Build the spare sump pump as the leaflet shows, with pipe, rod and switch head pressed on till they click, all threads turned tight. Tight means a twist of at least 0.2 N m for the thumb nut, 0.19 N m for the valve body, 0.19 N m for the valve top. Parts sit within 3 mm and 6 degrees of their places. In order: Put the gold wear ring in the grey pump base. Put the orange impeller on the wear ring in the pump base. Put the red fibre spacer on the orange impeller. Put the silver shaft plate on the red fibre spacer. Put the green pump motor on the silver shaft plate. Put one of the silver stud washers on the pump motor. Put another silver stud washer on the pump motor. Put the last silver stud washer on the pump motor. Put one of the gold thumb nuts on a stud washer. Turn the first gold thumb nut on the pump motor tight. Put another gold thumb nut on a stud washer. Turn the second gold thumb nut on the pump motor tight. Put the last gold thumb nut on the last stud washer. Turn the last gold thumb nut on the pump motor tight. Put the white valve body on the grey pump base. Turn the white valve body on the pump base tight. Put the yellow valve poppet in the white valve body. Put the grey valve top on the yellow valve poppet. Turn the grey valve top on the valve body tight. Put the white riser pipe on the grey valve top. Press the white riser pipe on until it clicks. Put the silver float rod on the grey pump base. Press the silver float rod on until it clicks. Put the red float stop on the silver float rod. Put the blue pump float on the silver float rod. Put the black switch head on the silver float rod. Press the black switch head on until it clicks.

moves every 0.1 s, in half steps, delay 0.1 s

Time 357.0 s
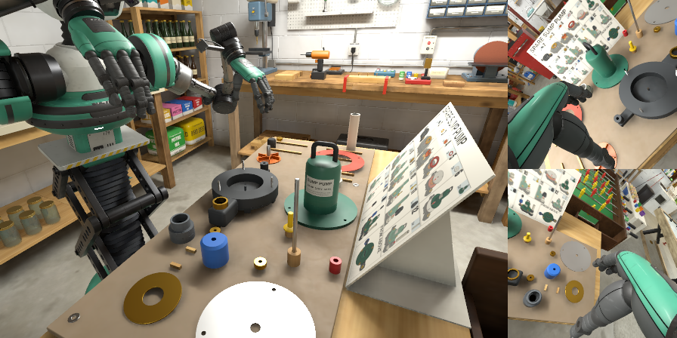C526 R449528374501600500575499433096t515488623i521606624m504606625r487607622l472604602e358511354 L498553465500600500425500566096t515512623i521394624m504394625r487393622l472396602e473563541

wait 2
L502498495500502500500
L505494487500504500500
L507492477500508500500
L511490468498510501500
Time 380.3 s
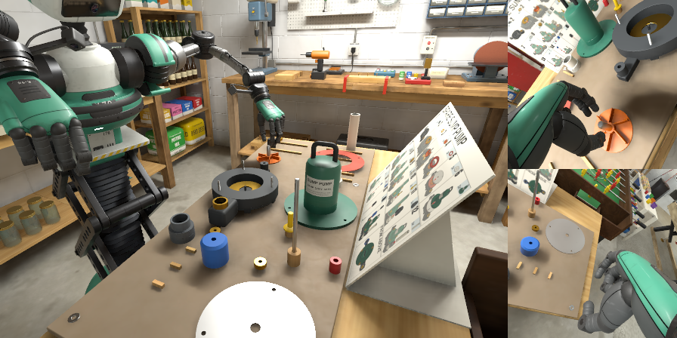C526 R431544342497600504578505438025t516519606i517575607m506543574r490540566l479539560e333524352 L515588489500600500444500583033t515477624i524429625m506429625r490460566l478461560e452514572

R445462418496498497500e457486512
R446462419496500497500
R448466423496500497500
R455472437496500497500
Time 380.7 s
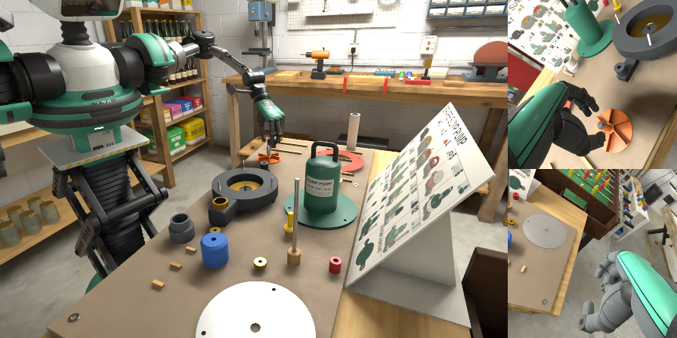C526 R420536324499600502579502439025t516519606i517575607m506543574r490540566l479539560e325522354 L515588488500600500444500583033t515477624i524429625m506429625r490460566l478461560e452514572

R469478457496498497500
R484488476
R496496491
hold
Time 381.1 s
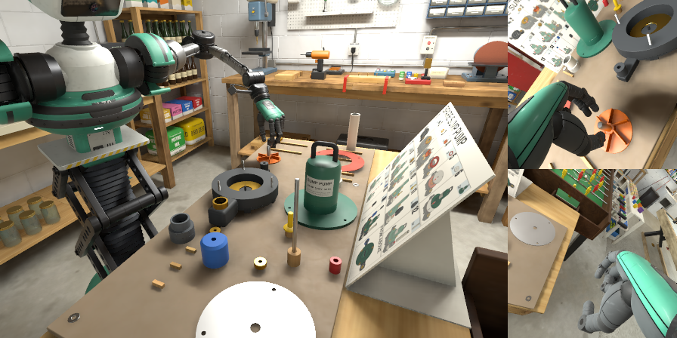C526 R416533318500600500580500440025t516519606i517575607m506543574r490540566l479539560e323522355 L515588488500600500444500583033t515477624i524429625m506429625r490460566l478461560e452514571

hold
L503506501
L504514503502500499500
L503524501
L503530501
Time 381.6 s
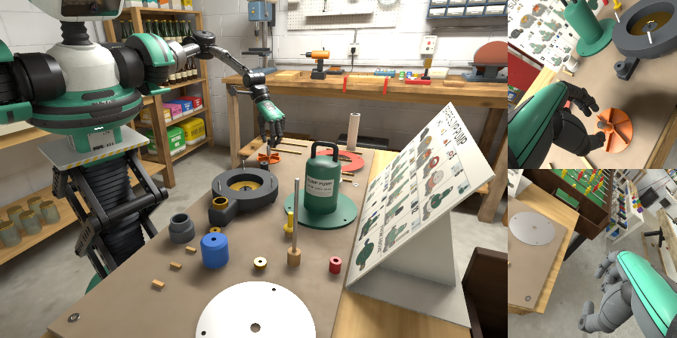C526 R416534318500600500580500440025t516519606i517575607m506543574r490540566l479539560e323522355 L515591489500600501444500583033t515477624i524429625m506429625r490460566l478461560e454514571

L501526502
L500518500
R498498501 L500510500
hold
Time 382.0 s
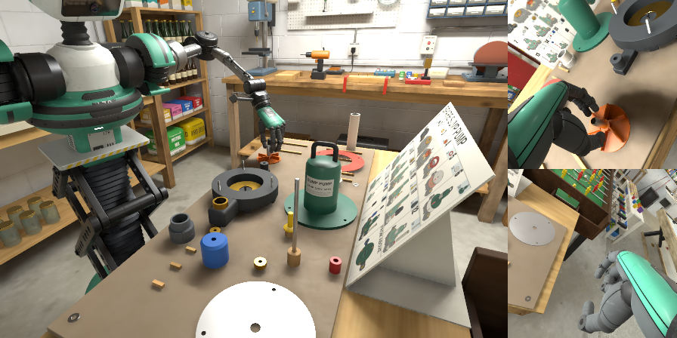C526 R416534318500600500580500440025t516519606i517575607m506543574r490540566l479539560e323522355 L515596489500600501444499583033t515477624i524429625m506429625r490460566l478461560e455515570

hold
Lt500498500i500502500m500502500
Lt500496500i500504500m500504500
Li500504500m500504500
Lt500496500i500504500m500504500
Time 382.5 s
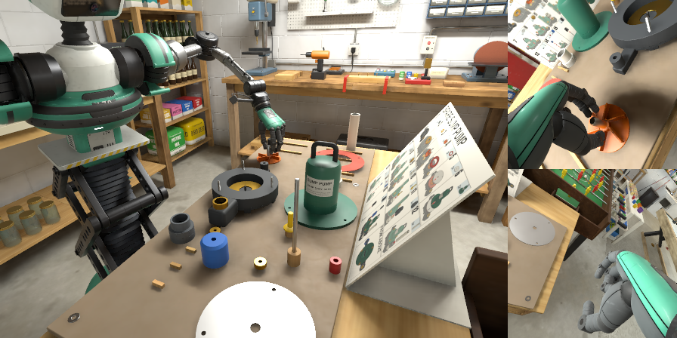C526 R416533318500600500580500440025t516519606i517575607m506543574r490540566l479539560e323522355 L515596489500600501444499583028t515475624i524432625m506431625r490460566l478461560e455515570

Lt500497500i500504500m500504500
Lt500497500i500504500m500504500
Lt500497500i500505500m500504500
Lt500497500i500505500m500504500
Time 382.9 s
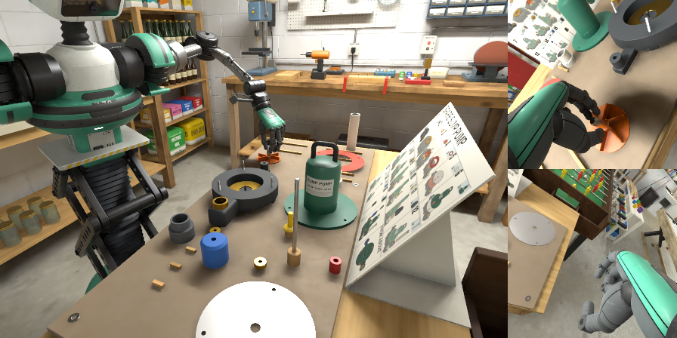C526 R416533318500600500580500440025t516519606i517575607m506543574r490540566l479539560e323522355 L516596489500600501444499583019t516471624i524437625m506437625r490460566l478461560e455515570

Lt499497500i500505500m501504500
Lt499497500i500505500m501504500
Lt500497500i500505500m500505500
Lt500496500i500505500m500505500
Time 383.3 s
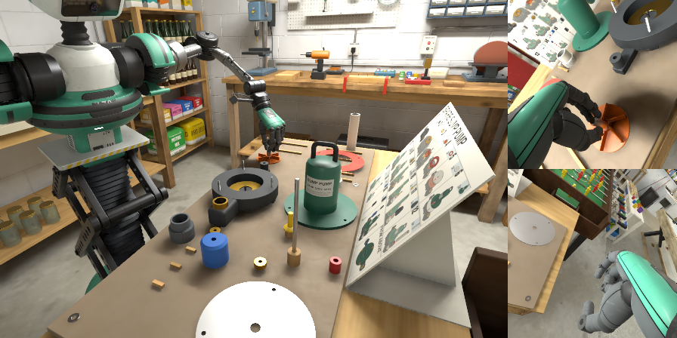C526 R416533318500600500580500440025t516519606i517575607m506543574r490540566l479539560e323522355 L516596489500600501444499583011t515468624i524443626m507442625r490460566l478461560e455515570

Lt500501500i500501500m500505500
Li500500499m500505500
Lt500499500i499501499m500503500
Lt501490497i499506498m499502498r500500499l500500499
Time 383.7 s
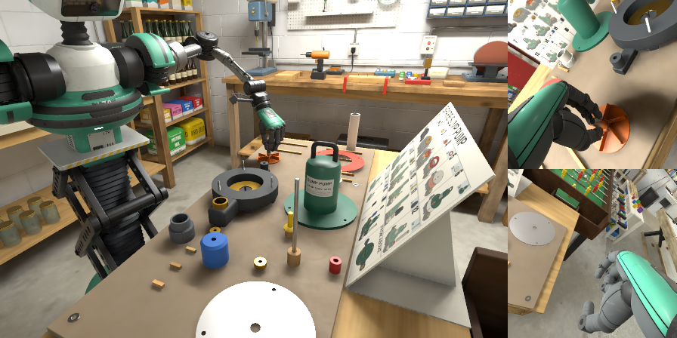C526 R416533318500600500580500440025t516519606i517575607m506543574r490540566l479539560e323522355 L516596489500600501444499583009t515469624i524444625m506447626r490460566l478461560e455515570

Lt502483495i498509498m499504497r500500497l501500497
Lt502483495i498509497
Li498510497r500500497l501499497
Lr500500497l501500497
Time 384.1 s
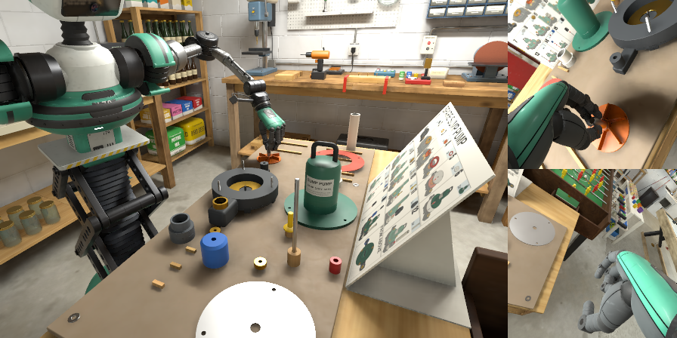C526 R416533318500600500580500440025t516519606i517575607m506543574r490540566l479539560e323522355 L515596489500600501444499583004t514465624i524444626m506448624r490460563l479461557e455515570

Li498510496l501500498
Lr500500497l500500498
hold
L500498500r500499497l500500498
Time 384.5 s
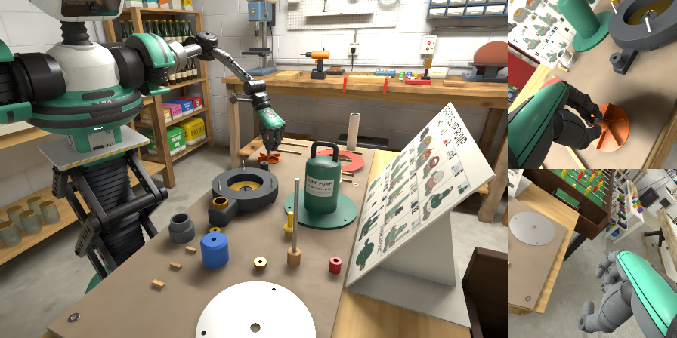C526 R416533318500600500580500440025t516519606i517575607m506543574r490540566l479539560e323522355 L516596489500600501444500583004t514465624i524445626m506448624r490460560l479460554e455515570

L500486500
L498472496i497510496r500499498l500499498
L492458479
L486448458t504486495i497511495r499499498
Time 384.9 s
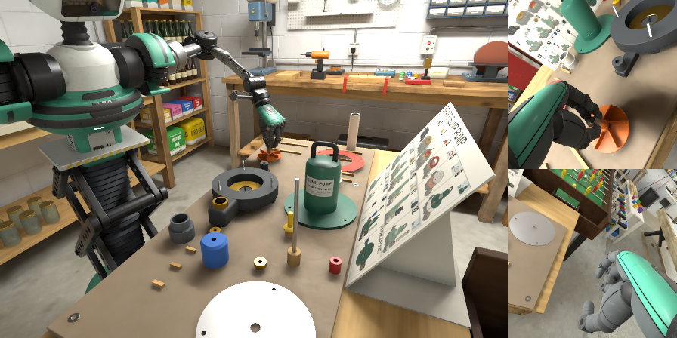C526 R416533318500600500580500440025t516519606i517575607m506543574r490540566l479539560e323522355 L515591487500600501443500582003t513465624i524445626m506448624r490459558l479460552e454514571

L481446436t505484494i497512495m500504498l500499499
L476450421t505482493i497514494m500505497r500499499
L472454414t505481493m500506497r500498499l500499499
L469458411
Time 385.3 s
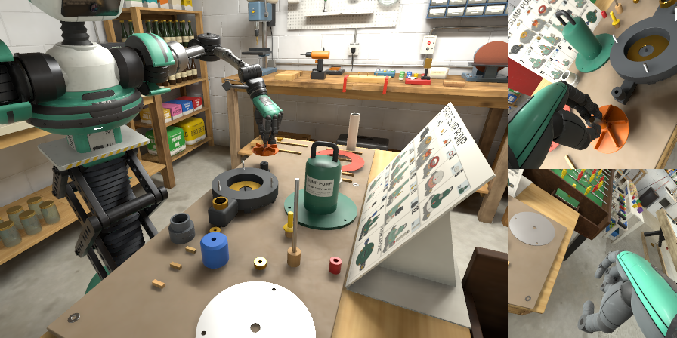C526 R416533318500600500580500440025t516519606i517575607m506543574r490540566l479539560e323522355 L510580471500600501443499582002t514464623i525445626m506449623r490458556l478459551e462518567

L466464410i496515494m500504498
L464468411
L465474408
L466484405
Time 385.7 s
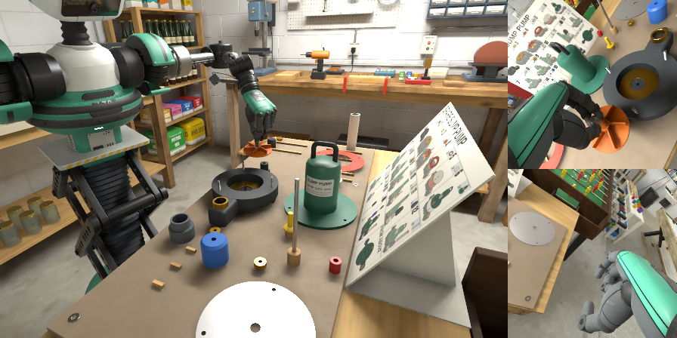C526 R416533318500600500580500440025t516519606i517575607m506543574r490540566l479539560e323522355 L503573451500600501443499582001t513464623i526445626m506449623r490457556l478458551e475527555

L466498405e558542413
L465510408t506482493i494516493m500503499e549536408
L471530421
L477548438
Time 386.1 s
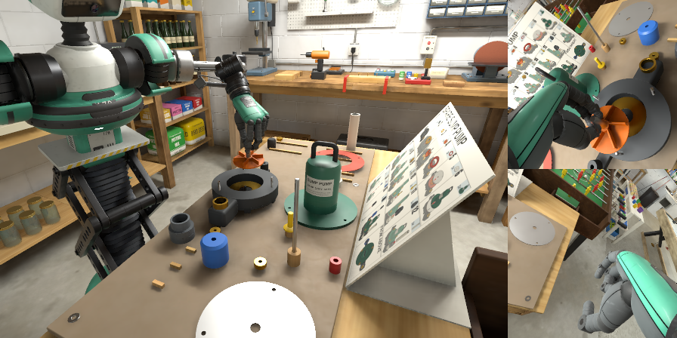C526 R416533318500600500580500440025t516519606i517575607m506543574r490540566l479539560e323522355 L497576431500600501443499582002t514464623i524444626m506450623r490457556l478458551e486535536

L485546465i497516493m500501499
L494534487
L499518498i496518492m500501500
hold
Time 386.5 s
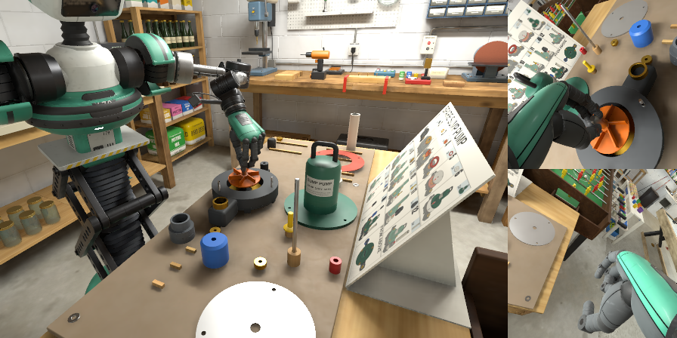C526 R416533318500600500580500440025t516519606i517575607m506543574r490540566l479539560e323522355 L495583426500600501443499582002t514463623i525444626m506449623r490457556l478458551e488539531

hold
Lt505483494i497517493m500501500
L500500500
L501504502496500500500
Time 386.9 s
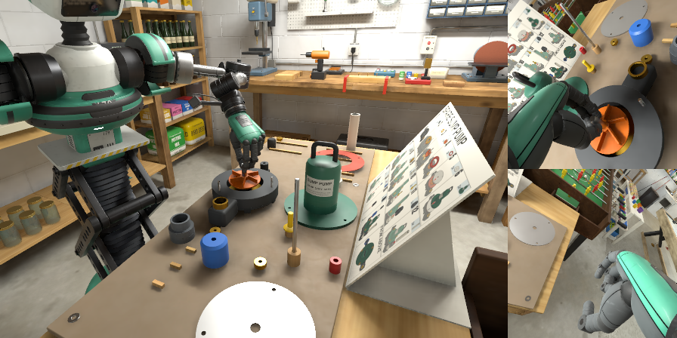C526 R416533318500600500580500440025t516519606i517575607m506543574r490540566l479539560e323522355 L495584426500600500443500582002t515464623i524443626m506450624r490457556l478458551e488539532

L499508503490500498500t503482494i496520492m500499500
L500514504488500497500
L500516504486500498500
L500514504488500499500t503483493i499518492
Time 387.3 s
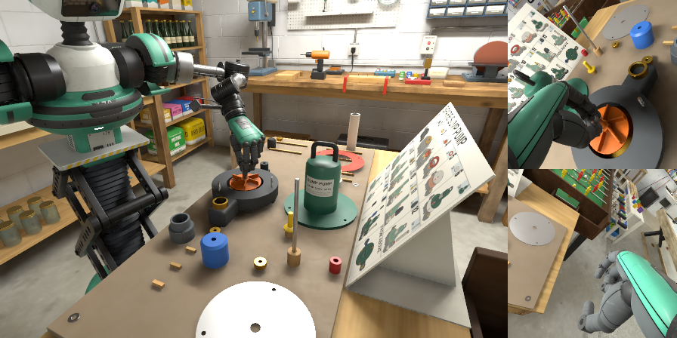C526 R416533318500600500580500440025t516519606i517575607m506543574r490540566l479539560e323522355 L496586427502600492443508582002t516463624i521441627m506451623r490457556l478458551e486540536

L499512503
L500512500i498520491
L500512500i496520491
L500512500
